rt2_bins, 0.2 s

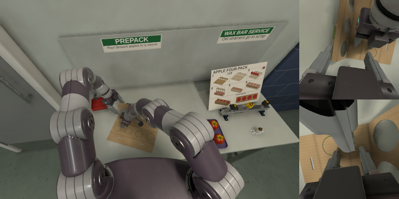R 442 177 18, 11 40 -91, 96 -27 0, 48. L 506 200 117, -10 -41 -91, -96 27 -1, 80. Base. Head 0 53. Camera 16 1 857, 60 0 -80, 0 -100 0

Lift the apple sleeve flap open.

0 128 128 128 128 128 128 124 128 128 128 128 128 128 38 128 128 128 128 128
